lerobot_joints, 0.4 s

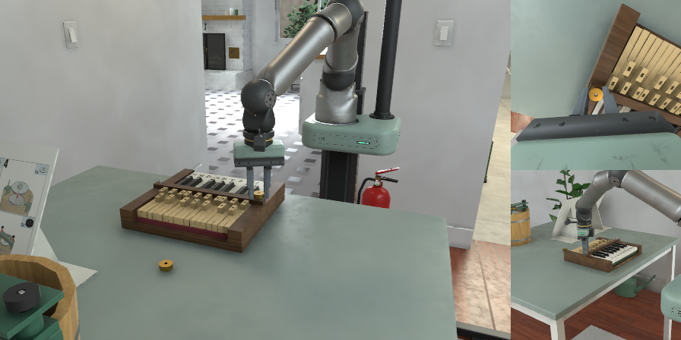R joints -15 55 -34 77 33 57 127, 664 -52 81, 0 0 -100, 46 -89 0, 24. Torso joints 492. Base. Camera 1494 266 464, -87 -34 -34, -37 93 0
{"j1.pos": -14.8, "j2.pos": 55.3, "j3.pos": -33.5, "j4.pos": 77.3, "j5.pos": 33.2, "j6.pos": 57.0, "j7.pos": 127.2, "grip.pos": 22, "t1.pos": 492.2, "forward.pos": 0.0, "left.pos": 0.0, "turn_left.pos": 0.0}

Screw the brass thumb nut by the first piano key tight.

{"j1.pos": -16.2, "j2.pos": 56.0, "j3.pos": -36.1, "j4.pos": 77.3, "j5.pos": 35.6, "j6.pos": 57.7, "j7.pos": 138.8, "grip.pos": 33, "t1.pos": 492.2, "forward.pos": 0.0, "left.pos": 0.0, "turn_left.pos": 0.0}
